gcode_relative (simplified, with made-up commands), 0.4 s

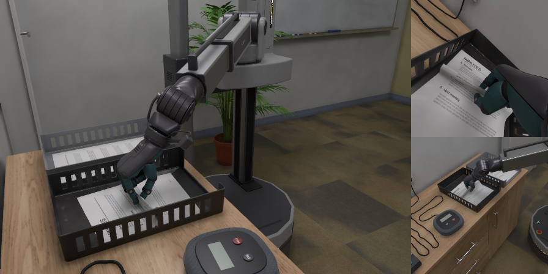R 557 -600 780, 0 2 -100, 0 -100 -2, 0, tips 16 44 118, 16 57 121, 7 32 70, -8 28 64, -17 31 56. Camera 1230 -770 1216, -82 42 -39, 46 89 -1

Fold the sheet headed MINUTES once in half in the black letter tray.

G91 G1 X-0.1 Y0.0 Z16.0 A-1.3 B0.0 C0.0 S0.0
M100 (thumb) 0.0 0.9 0.1
M100 (index) 0.3 -0.9 -0.3
